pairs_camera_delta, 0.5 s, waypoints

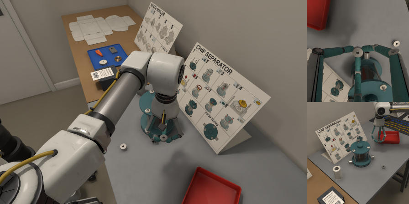R 36 127 663, 1 70 72, -78 -44 44, 22, tips 0 -18 198, 15 9 199, -15 8 198. Base. Camera 705, -1 -70 -72

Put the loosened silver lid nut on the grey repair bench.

position x=+13 y=+85 z=+57 rotation rx=+0.7 ry=+49.1 rz=+49.8 grip=-15 thumb thumb_x=+0 thumb_y=+17 thumb_z=-5 index index_x=-22 index_y=-14 index_z=-11 middle middle_x=+20 middle_y=-13 middle_z=-9 | base forward=+0 left=+0 turn_left=+0.0
